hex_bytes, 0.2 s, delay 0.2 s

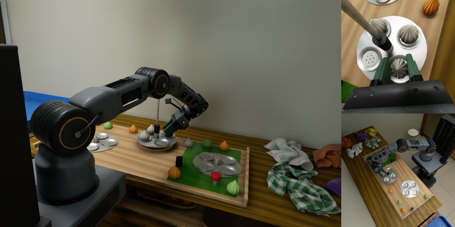R 11 392 983, -70 71 -7, -10 0 100, 36. Base. Camera 466, 2 30 95, 100 -7 0

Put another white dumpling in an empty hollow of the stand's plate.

800800800800800800646800800800
